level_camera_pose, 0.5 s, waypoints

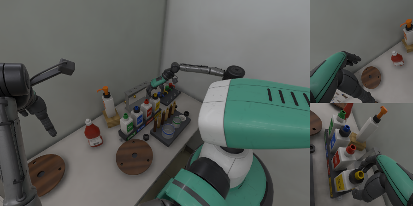R 46 616 727, 0 100 0, -99 0 -14, 53, tips 15 13 124, 23 81 125, 6 81 125, -10 40 66, -21 39 60. L -288 328 254, 1 100 1, 74 0 -67, 96, tips 15 12 123, 21 -106 124, 4 -106 125, -13 -107 122, -28 -104 102. Base. Camera 800, 5 69 72, 100 -7 0
R512654432500600500401500486053t500500500i500500500m500500500r500500500l500500500 L428582314501600501574500433096t500500500i500500500m500500500r500500500l500500500 B500500500

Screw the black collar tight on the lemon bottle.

R511655431500600500412500452038t500507500i500495500m500496500
